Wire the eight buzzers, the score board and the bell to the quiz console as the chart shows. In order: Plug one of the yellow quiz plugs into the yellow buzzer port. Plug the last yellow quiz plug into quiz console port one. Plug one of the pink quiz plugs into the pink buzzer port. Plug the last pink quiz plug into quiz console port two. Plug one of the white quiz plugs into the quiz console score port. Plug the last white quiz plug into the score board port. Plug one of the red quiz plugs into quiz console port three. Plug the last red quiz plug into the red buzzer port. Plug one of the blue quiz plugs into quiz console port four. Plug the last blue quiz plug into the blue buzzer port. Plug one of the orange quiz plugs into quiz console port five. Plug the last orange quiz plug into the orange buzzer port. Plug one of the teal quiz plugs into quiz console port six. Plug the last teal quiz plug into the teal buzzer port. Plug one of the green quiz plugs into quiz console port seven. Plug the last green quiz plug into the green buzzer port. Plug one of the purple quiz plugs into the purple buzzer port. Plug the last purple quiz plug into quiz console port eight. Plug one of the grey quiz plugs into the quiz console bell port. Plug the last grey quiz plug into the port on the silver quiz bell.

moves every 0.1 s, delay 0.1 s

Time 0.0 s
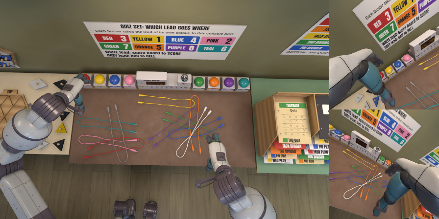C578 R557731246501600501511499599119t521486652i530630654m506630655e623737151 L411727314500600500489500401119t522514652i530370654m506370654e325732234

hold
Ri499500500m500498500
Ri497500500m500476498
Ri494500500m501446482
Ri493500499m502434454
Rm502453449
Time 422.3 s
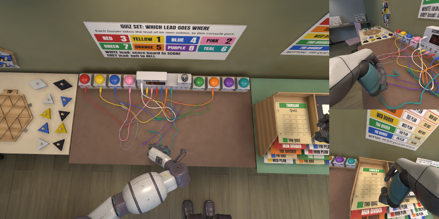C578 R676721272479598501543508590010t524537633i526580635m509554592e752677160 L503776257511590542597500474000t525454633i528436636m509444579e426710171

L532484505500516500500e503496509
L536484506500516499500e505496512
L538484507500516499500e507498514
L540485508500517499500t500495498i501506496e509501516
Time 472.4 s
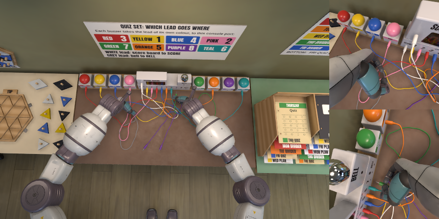C578 R522792332430555545561579498000t524546633i527571636m509556578e594722207 L460784307554580472557442442010t524464633i526420635m509445593e387706207

R500500502501501500500t503515492
Rt502511495i502489494m500500499
Rt502509495i501491494
hold
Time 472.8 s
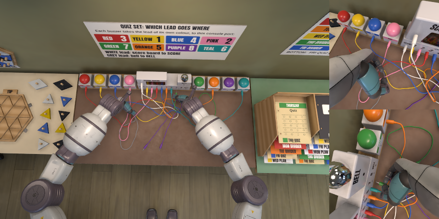C578 R522792332430554546561579499000t524546633i527571636m509556577e593722207 L460784307554580472557442442010t524464633i526420635m509445593e387706207

Rm500500501
R500500501499500500500
R501500501498499500500
R501500502497497500500
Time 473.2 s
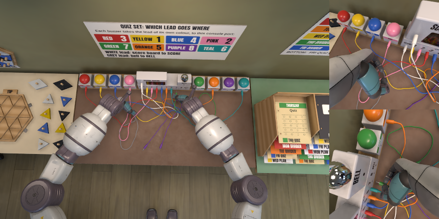C578 R522792333430555545561579498000t524546633i527571636m509556578e593722207 L460784307554580472557442442010t524464633i526420635m509445593e387706207

R501500503496496500500
R500500504496495500500
R500500503496495500500
R500501502496496500500
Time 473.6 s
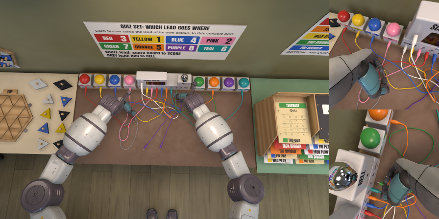C578 R522792333427557537561579498000t524546633i527571636m509556579e588721209 L460784307554580472557442442010t524464633i526420635m509445593e387706207

hold
hold
hold
R500499501502498500500
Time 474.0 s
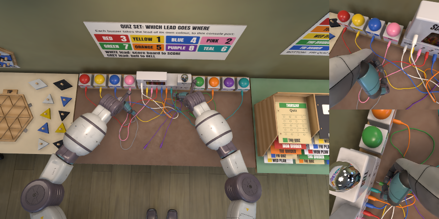C578 R522792334427558535561579497000t524546633i527571636m509556579e587721210 L460784307554580472557442442010t524464633i526420635m509445593e387706207

R500500502504496501500
R500500502
R501501502502499500500
R500499503
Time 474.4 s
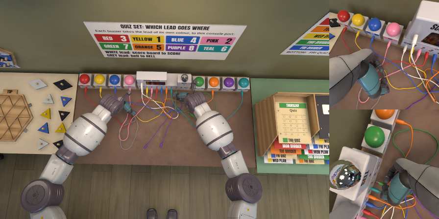C578 R522792334425556535561579502000t525546633i527571636m509556579e588722209 L460784307554580472557442442010t524464633i526420635m509445593e387706207

R500501504
R500500505
R500500505
R500500505
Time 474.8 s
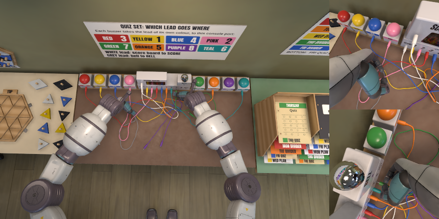C578 R522792336425556535561579503000t525546633i527571636m509556579e586721210 L460784307554580472557442442010t524464633i526420635m509445593e387706207

R500500504
R501500503
Rt502512494i502488494
Rt502514493i503487492
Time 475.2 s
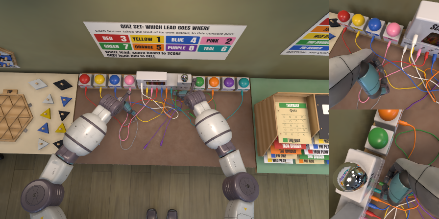C578 R522792337425556535561579503000t524546633i527571636m509556579e584721211 L460784306554580472557442442010t524464633i526420635m509445593e387706207

Rt502516492i503485491
Rt503517491i504483490
Rt503519489i504481488
Rt504520489
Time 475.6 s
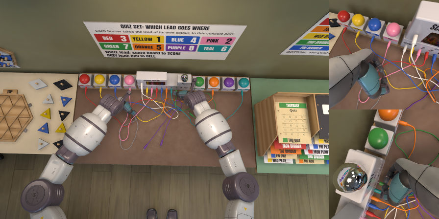C578 R522792337425556535561579503000t524546633i527571636m509556579e584721211 L460784307554580472557442442010t524464633i526420635m509445593e387706207

Ri504480488
R499499502
R499499503
R499498505
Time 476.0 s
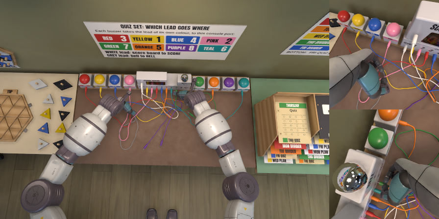C578 R522792337425556535561579502000t525547633i528571636m509556579e584721211 L460784307554580472557442442010t524464633i526420635m509445593e387706207

R499499505
R499499505
R499498505
R499498506
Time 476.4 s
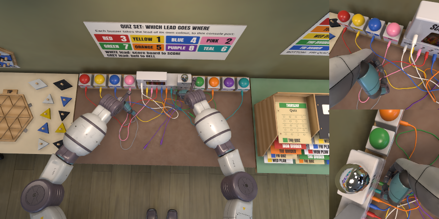C578 R522792338425557535561579502000t524547633i528571636m509556579e582721211 L460784306554580472557442442010t524464633i526420635m509445593e387706207

R499498507
R499498508
R499498508
R499498508
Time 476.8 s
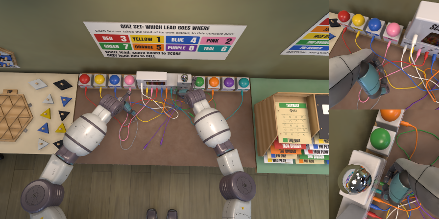C578 R522792339425557535561579502000t522547633i528571636m509556579e581721212 L460784306554580472557442442010t524464633i526420635m509445593e387706207

R499497509
R499497510
R498497510
R498497508
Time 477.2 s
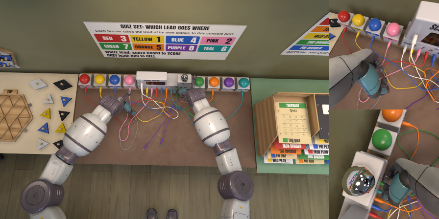C578 R522792340425557535561579502000t522548633i527572637m509556579e578720213 L460784306554580472557442442010t524464633i526420635m509445593e387706207

hold
hold
hold
R499498504
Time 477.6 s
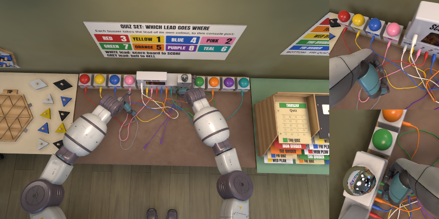C578 R522792340425557535561579501000t522548633i527572637m509556579e578720213 L460783306554580472557442442010t524464633i526420635m509445593e387706207

R499498501
R499499499
R499499497
R499499497
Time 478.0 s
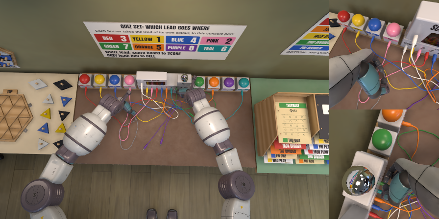C578 R522792340425557535561579502000t523547633i528571637m509556579e580721212 L460784307554580472557442442010t524464633i526420635m509445593e387706207

hold
Rt503519489
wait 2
R500499499t501510495i501489494
Rt501500500i500499500
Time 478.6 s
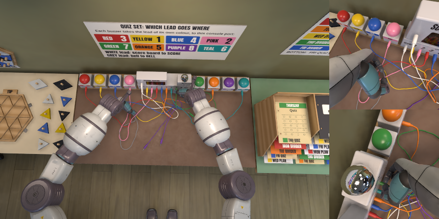C578 R522792340425557535561579502000t523547633i528571637m509556579e580721212 L460784307554580472557441442010t524464633i526420635m509445593e387706207

Rt500499500i500501500
R499500500
Rt500499500i500501500
R500500500t500499500i500501500e502497500
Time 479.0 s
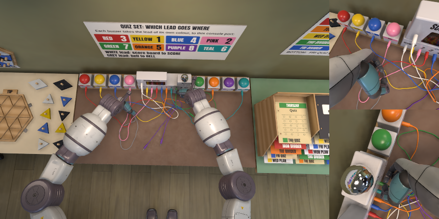C578 R522792340425556535561579503000t523546633i528573637m509556579e580721212 L460784306554580472557442442010t524464633i526420635m509445593e387706207

R505496495t500494500i500506500m500500501e513496498
R509491490t500489501i499509499m500499506
R508484482t501491500i499507499m500500507
R501479476t501496500i499502499m500500507
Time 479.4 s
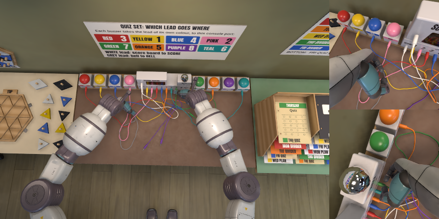C578 R524789336425557535561579502011t524537634i527581636m509555584e588719210 L460784307554580472557441442010t524464633i526420635m509445593e387706207

R494476469500498497500m500500507
R490476463500496493500m500499506e532486491
R490481461500494489500m500499505e527483493
R494487463500492487500e520484495
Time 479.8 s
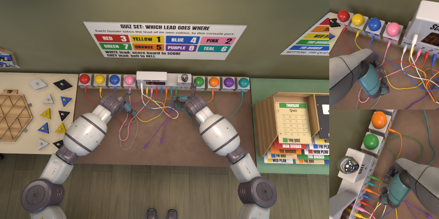C578 R522780320431564533569572507011t524536634i526580636m509555592e602715206 L460784307554580472556441442010t524464633i526420635m509445593e387706207

R496493471500493488500e512488497
R498495480500495491500
R499498489500497495500
hold
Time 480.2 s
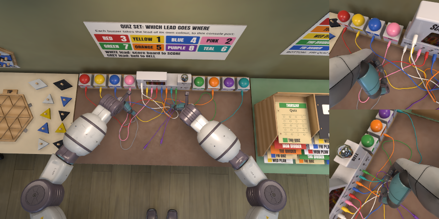C578 R521778312436571529576564512011t524536634i526580636m509554593e606711205 L460784307554580472556442442010t524464633i526420635m509445593e387706207

hold
hold
hold
R504499498500497497500
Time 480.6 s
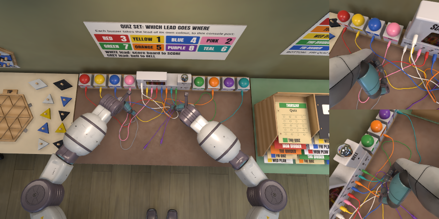C578 R521778312436571529576564512011t524536634i526580636m509554593e606711205 L460784307554580472557442442010t524464633i526420635m509445593e387706207

R509498495501494494500
R515497492502490492500
R518497489503488490500
R520496488504486488500
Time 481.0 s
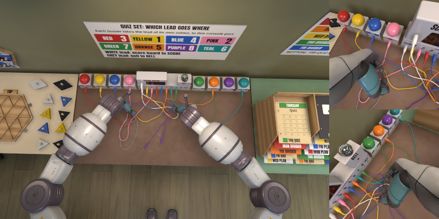C578 R527778309441577524580555523011t524536634i526580636m509554593e610709203 L460784307554580472556442442010t524464633i526420635m509445593e387706207

R521496488505485488500
R520498488505485489500e520489490
R520502488506486489500e520490489
R519504488507486489500
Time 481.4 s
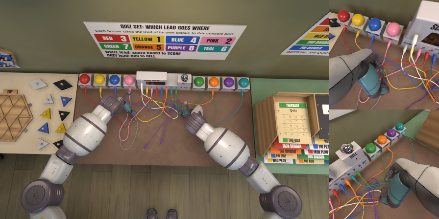C578 R535777304450584519581539543011t524536634i526580636m509554593e618705199 L460784307554580472556442442010t524464633i526420635m509445593e387706207

R519506488507485490500
R519510489508485490500
R519513489509485491500
R517516489509486492500
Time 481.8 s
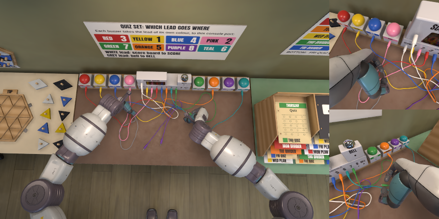C578 R544782299459589520573519566011t524536634i526580636m509554593e626704193 L460784307554580472557442442010t524464633i526420635m509445593e387706207

R517517489509486492500e519502483
R518519488509486492500
R520521487509487494500
R519521488507491496500
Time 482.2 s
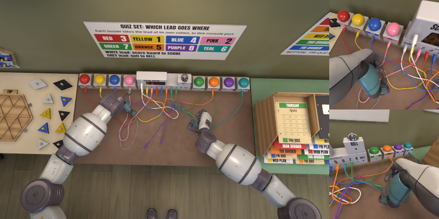C578 R551788295464591523562504578011t524536634i526580636m509554593e634706186 L460784307554580472556442442010t524464633i526420635m509445593e387706207

R516517490504495498500
R508509495
R504504498
hold
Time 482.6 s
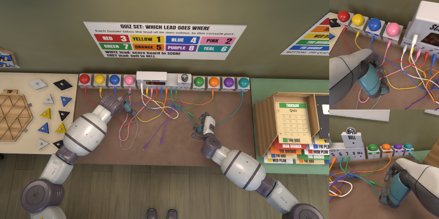C578 R555793293465590525559500581011t524536634i526580636m509554593e637708182 L460784307554580472557442442010t524464633i526420635m509445593e387706207

hold
hold
R497501509
R494502518501501500500e487501513
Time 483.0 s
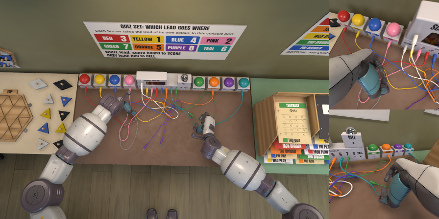C578 R555793294465590525559500581011t524536634i526580636m509554593e637709182 L460784307554580472557442442010t524464633i526420635m509445593e387706207

R490503526501502500500e481502519
R490503529501503500500e479503520
R489507528500503501500
R491511523500503500500
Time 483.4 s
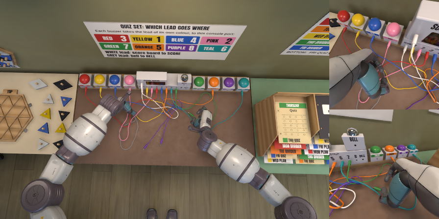C578 R551795305465590527561500579011t524536634i526580636m509554593e629710190 L460784307554580472557442442010t524464633i526420635m509445593e387706207

R493518511501502500500
R495522501
R497522496e495511500
R499517497
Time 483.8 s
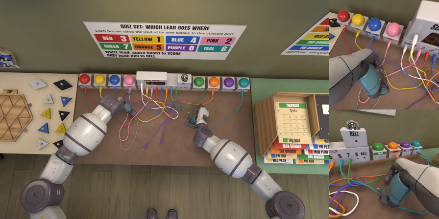C578 R548803307465590528563500578011t525536633i526580636m509554593e624715192 L460784307554580472557442442010t524464633i526420635m509445593e387706207

R500514499
R500513500t499500500
R499508500
hold
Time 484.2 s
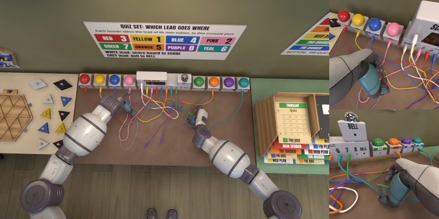C578 R548806307465589528563500578010t525537633i526580635m509554593e623717192 L460784306554580472557442442010t524464633i526420635m509445593e387706207

hold
Ri499500500
hold
Rt499502501i500497500
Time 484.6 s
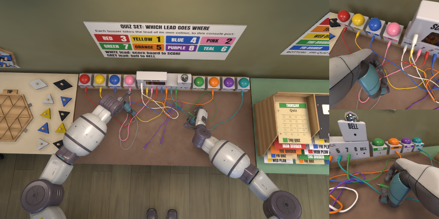C578 R548806307465590528563500578010t525537632i526580635m509554593e623717192 L460784306554580472557442442010t524464633i526420635m509445593e387706207

R500503500t499503501i500496501
Ri500496501
R501503501t499503500i500495500
Rt499503500i501495500
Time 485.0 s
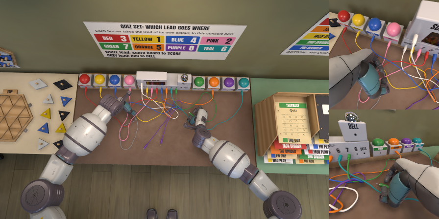C578 R548806307465590528563500578005t525540633i527574635m509554593e623717192 L460784306554580472557442442010t524464633i526420635m509445593e387706207

Ri501495500
Rt499503501i501495500
Rt499503501i500495500
Rt499500501i500495500
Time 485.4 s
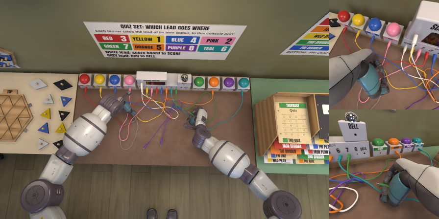C578 R548806307465590528563500578000t525541633i527569636m509554593e623717192 L460784306554580472557442442010t524464633i526420635m509445593e387706207

R501503501t499502499i500497498
Rt500506498i501494497m500500497
Rt500510496i502491495m500499496
R500499500t500510496
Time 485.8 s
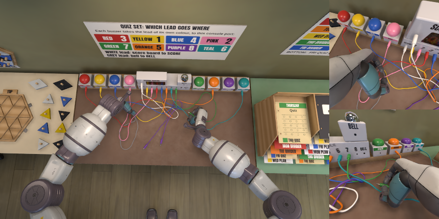C578 R548806307465590528563500578000t525542633i528567635m509554590e623717192 L460784306554580472557442442010t524464633i526420635m509445593e387706207

R501496500m500500496
R501492501t500510496m500500496
R500488500t501507498i501494497m500500496
R501483499t500505499i500496498m500500496e505488500
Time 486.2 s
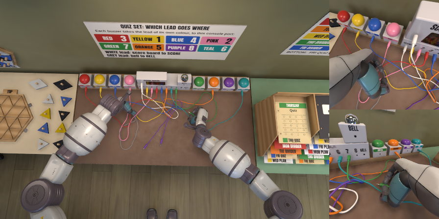C578 R548802307465590528563500578000t524542633i528567636m509554585e624716192 L460784307554580472557442442010t524464633i526420635m509445593e387706207

R503479497m500500496
R507474494m500500496
R511472491i501495498m500501497
R511476491
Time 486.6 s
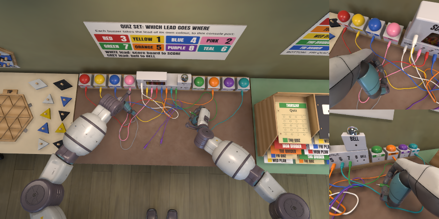C578 R551793305466590528563500578000t524542634i527567636m509554580e629710189 L460784307554580472556441442010t524464633i526420635m509445593e387706207

R509482493t501506497i501494497m500502498e511487494
R504491497t501507497i501493496m500501499
Rt501506498i501495497
hold
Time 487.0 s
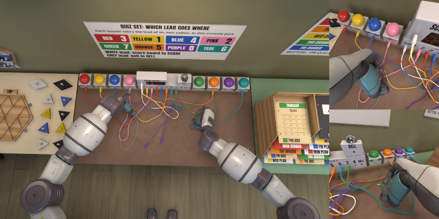C578 R553789303466590528563500578000t524542634i527567636m509556579e632707188 L460784307554580472557442442010t524464633i526420635m509445593e387706207

hold
hold
R501498502497503502500 L509495494503497499500
R502496504495506504500 L519490488506494498500
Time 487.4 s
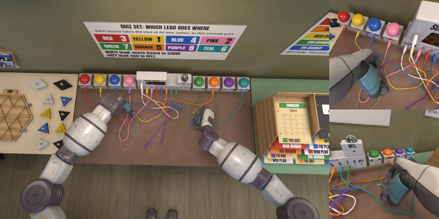C578 R553788304465590527565503576000t524542634i527567636m509556579e632707188 L462783305555580475558443442010t524464633i526420635m509445593e386706206

R502492508493509507500 L531489479509490496500e481497489
R503491509491512508500 L539494474511488494500e483501489
R504490511490514510500 L542509473512488494500e488511490
R504491511490514511500t501507497i501494497 L540523475511489495500e496520492
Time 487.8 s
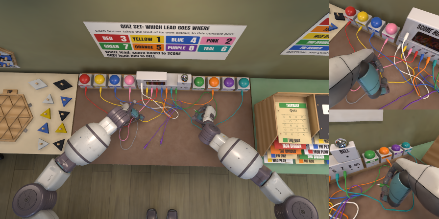C578 R554785307459588523574517565000t524542634i527567636m509556579e629705191 L476781298562579495563447443010t524464633i526420635m509445593e380706202

R504494511490513511500i501493496 L531528481509492496500e500521495
R504492511491513512500t501509496i501492495 L521520488506494496500
R504495508492514512500i502491495 L510511494503497498500
R504496507493514512500t501510495i502490494
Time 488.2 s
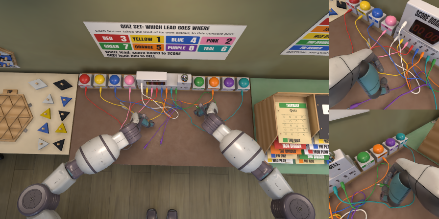C578 R556782311448583521580538547000t524543634i527567636m509556579e626705193 L485790293565576507566449444010t524464633i526420635m509445593e380713201

R504497506493514512500
R505500505494514513500e498503500
R505502504495514513500e500504499
R504504505496513513500e500506498
